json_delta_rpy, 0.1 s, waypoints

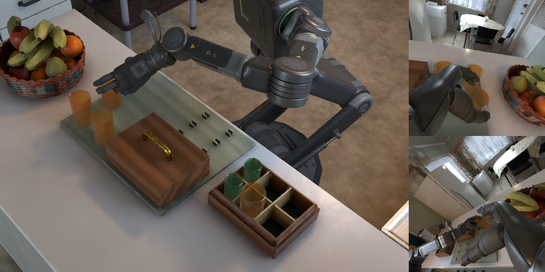R 455 -133 302, -14 97 -19, 99 14 -2, 96, tips 15 -12 123, 21 106 124, 4 106 125, -13 107 122, -28 104 102. L 608 103 110, 38 -66 -65, -87 -50 0, 69, tips 15 -4 125, 24 -88 125, 6 -88 126, -10 -40 66, -21 -39 59. Base. Camera 868 1167 1039, -31 -60 -73, -90 44 2

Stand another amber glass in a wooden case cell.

{"right": {"position": {"x": 0.2, "y": 0.6, "z": 0.4}, "rotation": {"roll": 0.0, "pitch": -0.1, "yaw": 0.0}}, "left": {"position": {"x": -0.2, "y": 0.3, "z": -19.2}, "rotation": {"roll": -0.2, "pitch": 0.0, "yaw": 0.6}, "grip": 0.61, "thumb": {"thumb_x": 0.0, "thumb_y": -5.1, "thumb_z": 0.0}, "index": {"index_x": 0.0, "index_y": 6.3, "index_z": 0.0}, "middle": {"middle_x": 0.0, "middle_y": 6.3, "middle_z": 0.0}, "little": {"little_x": 0.3, "little_y": 0.0, "little_z": 0.1}}}
